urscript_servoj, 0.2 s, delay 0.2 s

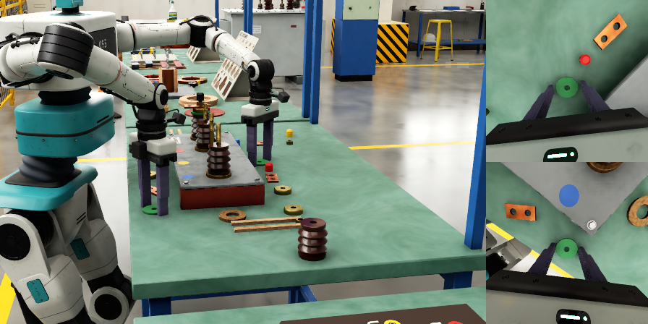R joints 107 48 -126 130 -95 65 30, 330 -196 13, 0 0 -100, 77 -64 0, 60. L joints 94 39 -110 86 -85 73 21, 517 231 12, 0 0 -100, -42 -91 0, 69. Torso joints 370. Base. Camera 761 -1531 532, -16 95 -28, 99 17 0
servoj([1.8696, 0.8365, -2.1905, 2.2685, -1.6663, 1.1430, 0.5173]) # right
rq_move(136) # right
servoj([1.6482, 0.6851, -1.9210, 1.5027, -1.4837, 1.2722, 0.3616]) # left
rq_move(117) # left
set_torso([0.370])
set_base([0.000, 0.000, 0.0000])

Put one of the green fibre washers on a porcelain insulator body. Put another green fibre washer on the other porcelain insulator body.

servoj([1.8728, 0.8382, -2.1893, 2.2708, -1.6636, 1.1443, 0.5167]) # right
rq_move(162) # right
servoj([1.6496, 0.6865, -1.9202, 1.5034, -1.4832, 1.2735, 0.3608]) # left
rq_move(162) # left
set_base([0.000, 0.000, 0.0001])
